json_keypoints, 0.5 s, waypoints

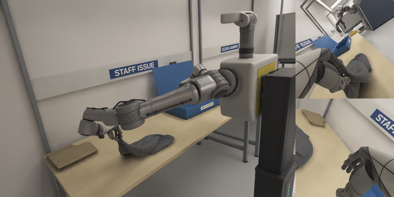R 589 -172 1103, 7 3 -100, 88 48 7, 49, tips 13 18 134, 25 84 135, 6 84 135, -11 85 131. L 576 478 1003, 6 -36 -93, -16 91 -37, 0, tips 18 -49 132, 25 -61 136, 6 -59 135, -11 -55 132. Base. Camera -348 970 1549, 74 -60 -29, -65 -75 -11
{"right": {"points": [581.0, -176.0, 1222.3, 558.6, -188.3, 1100.0, 619.4, -155.3, 1105.2], "thumb": [13.2, 18.0, 134.0], "index": [24.8, 83.6, 135.5], "middle": [6.3, 83.7, 135.3], "ring": [-11.0, 85.0, 131.3]}, "left": {"points": [568.8, 521.3, 1114.1, 574.6, 486.8, 998.9, 577.9, 468.5, 1006.2], "thumb": [18.5, -48.9, 131.9], "index": [24.8, -61.3, 135.6], "middle": [5.8, -58.9, 134.7], "ring": [-11.4, -54.8, 131.7]}, "base": [0.0, 0.0, 0.000]}

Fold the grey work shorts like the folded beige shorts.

{"right": {"points": [581.1, -175.1, 1222.4, 558.7, -187.5, 1100.1, 619.4, -154.5, 1105.3], "thumb": [13.0, 17.8, 134.0], "index": [24.8, 82.9, 135.5], "middle": [6.3, 84.0, 135.3], "ring": [-11.0, 85.7, 131.2]}, "left": {"points": [567.8, 510.8, 1113.7, 574.1, 475.5, 998.8, 577.3, 457.2, 1006.3], "thumb": [20.4, -68.5, 122.2], "index": [21.9, -44.3, 128.5], "middle": [5.8, -51.9, 131.5]}, "base": [0.6, 11.1, 0.000]}
